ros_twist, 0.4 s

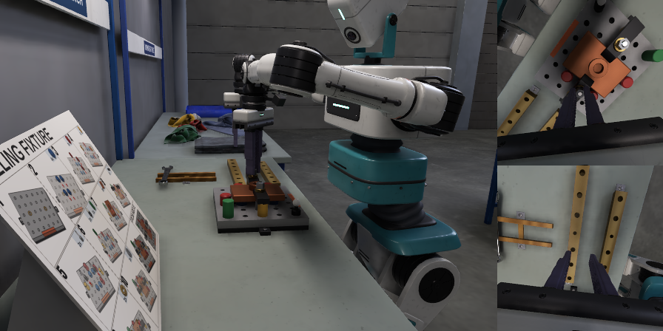R 352 -304 127, 0 0 -100, -100 7 0, 39. L 368 -55 102, 0 0 -100, 71 70 0, 16. Base. Camera 575 950 372, -18 -95 -25, -98 19 2

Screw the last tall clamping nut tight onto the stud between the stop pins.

right_twist: {linear: {x: 0.000, y: 0.000, z: 0.000}, angular: {x: 0.00, y: 0.00, z: 0.00}}
right_gripper: {position: 0.039}
left_twist: {linear: {x: -0.001, y: 0.001, z: -0.001}, angular: {x: 0.00, y: 0.00, z: -2.19}}
left_gripper: {position: 0.000}
cmd_vel: {linear: {x: 0.000, y: 0.000}, angular: {z: 0.000}}
